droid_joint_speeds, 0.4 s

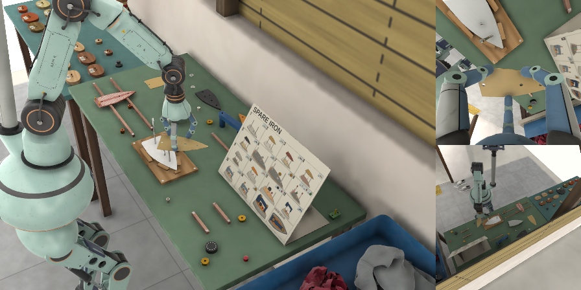R joints 32 10 121 5 42 39, 325 -208 186, 0 -1 -100, 27 -96 1, 68, tips 0 -38 146, 26 18 147, -49 28 148. Torso joints 276. Base. Camera -374 -1370 1246, 46 62 -63, 80 -60 0

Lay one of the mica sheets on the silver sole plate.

[-0.41, -0.11, 0.10, -0.09, -0.01, 1.42, 0.63, 0.000, 0.000, 0.000, 0.000, 0.000, 0.000, 0.000, 0.000, 0.000, 0.000, 0.000, 0.000, 0.000]
